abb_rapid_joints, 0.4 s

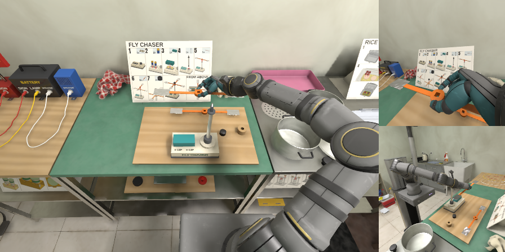R joints 57 52 73 97 5 23 0, 578 125 229, -5 80 -60, 100 6 0, 17, tips 13 18 104, 13 57 105, 5 38 53. Torso joints 551. Base. Head 1 50. Camera 17 159 698, 64 1 -77, 1 -100 0
MoveAbsJ [56.8,51.9,73.2,97.0,4.9,23.0,-0.3], vmax, fine, tool0;
g_MoveTo 16.5;
Set_thumb [12.7,18.4,104.1];
Set_index [13.5,57.3,105.1];
Set_middle [5.2,37.7,53.0];
Set_torso [550.6];
Set_base [0.0,0.0,0.0];
Set_head [0.6,50.4];

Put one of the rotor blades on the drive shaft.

MoveAbsJ [82.8,42.1,92.6,110.5,11.2,29.8,0.9], vmax, fine, tool0;
g_MoveTo 1.2;
Set_thumb [13.8,31.8,101.2];
Set_index [14.7,45.2,101.5];
Set_middle [5.3,37.8,53.0];
Set_head [0.5,50.4];
